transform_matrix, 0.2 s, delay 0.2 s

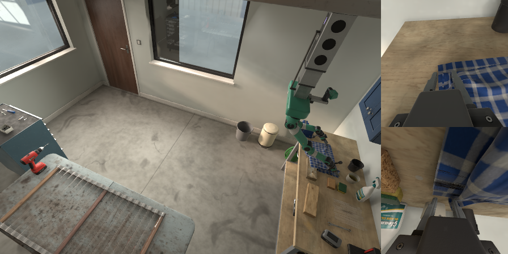R 618 -196 905, 72 14 -68, -19 98 0, 36. L 547 201 910, 73 5 -68, 7 -100 0, 36. Base. Camera -387 -1774 2569, -25 66 -70, 92 39 3
right matrix: -0.664 -0.189 0.723 0.618 -0.132 0.982 0.136 -0.196 -0.736 -0.005 -0.677 0.905; gripper: 0.036
left matrix: 0.680 0.074 0.730 0.547 0.052 -0.997 0.053 0.201 0.732 0.002 -0.682 0.910; gripper: 0.036
base: 0.000 0.000 0.000

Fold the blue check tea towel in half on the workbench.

right matrix: -0.652 -0.190 0.734 0.594 -0.130 0.982 0.138 -0.188 -0.747 -0.006 -0.665 0.944
left matrix: 0.631 0.074 0.772 0.534 0.045 -0.997 0.059 0.198 0.774 -0.002 -0.633 0.946
